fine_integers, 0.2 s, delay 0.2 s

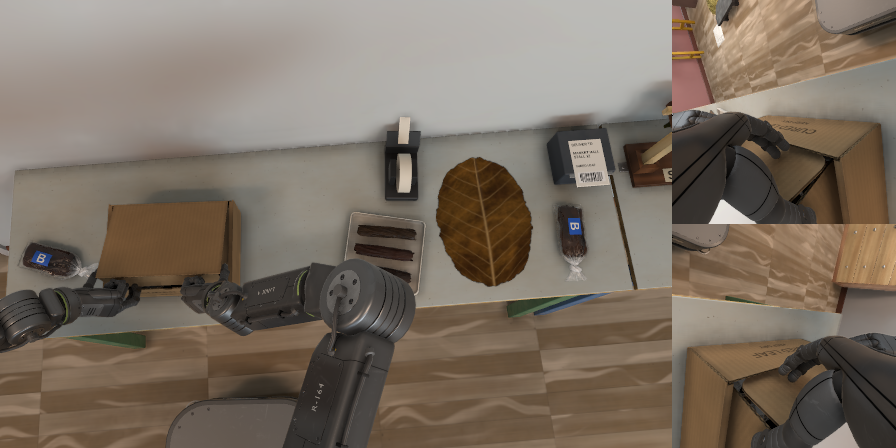R 464 -28 131, 74 7 -67, -43 82 -38, 60, tips 13 3 104, 19 75 105, 5 76 105, -8 34 55, -18 33 50. L 461 155 130, 74 -5 -67, 41 83 38, 59, tips 12 -4 104, 20 -75 105, 6 -75 105, -8 -33 56, -18 -32 50. Base. Camera 267 -281 1231, 26 1 -96, -2 -100 -1
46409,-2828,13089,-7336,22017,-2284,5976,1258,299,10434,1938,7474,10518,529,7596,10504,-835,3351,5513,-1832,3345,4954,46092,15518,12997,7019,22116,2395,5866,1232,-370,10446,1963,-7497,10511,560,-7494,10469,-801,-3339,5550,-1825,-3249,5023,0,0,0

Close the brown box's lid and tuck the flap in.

45989,-2882,13002,-8435,22149,-1283,4366,714,1753,10384,1932,7465,10520,462,7428,10570,-841,3348,5482,-1810,3339,4886,45734,15514,12919,8148,22316,1446,4388,673,-1605,10357,1958,-7491,10513,562,-7519,10568,-803,-3333,5546,-1814,-3245,5026,7,-2,0
